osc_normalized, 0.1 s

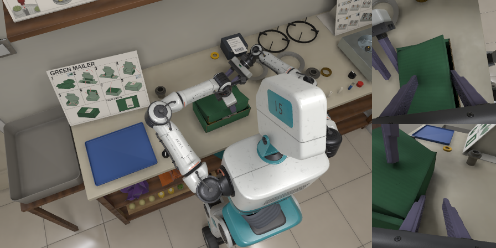R 581 -70 45, -15 81 -57, 98 19 0, 39. L 441 -47 115, 13 -31 -94, -99 -6 -11, 76. Base. Camera -202 395 1280, 46 -16 -87, -36 -93 -2

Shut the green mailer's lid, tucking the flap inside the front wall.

[0.000, 0.000, 0.000, 0.000, 0.000, 0.000, 0.38, 0.000, 0.000, 0.000, 0.000, 0.000, 0.000, -0.18, 0.000, 0.000, 0.000]
